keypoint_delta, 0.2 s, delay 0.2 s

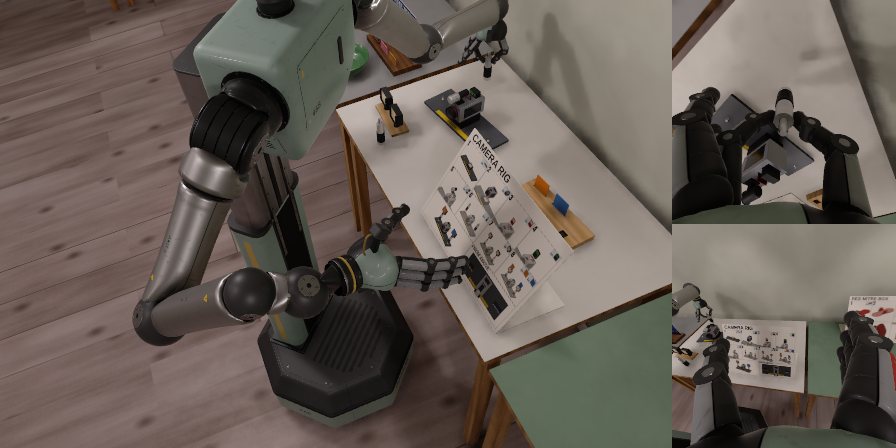R 66 772 546, 83 23 50, 52 0 -86, 126, tips 0 -75 145, 23 74 147, 0 74 147, -23 74 147. L 359 1172 1520, 2 100 2, 95 -1 -32, 14, tips 0 17 144, 23 -77 145, 0 -15 146, -23 -85 143. Base. Camera 2082, -9 79 61, 99 11 0

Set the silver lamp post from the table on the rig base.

R498500499501500499501500499 L413493466500497528524499505t500471484i500500500m500543470r500496497
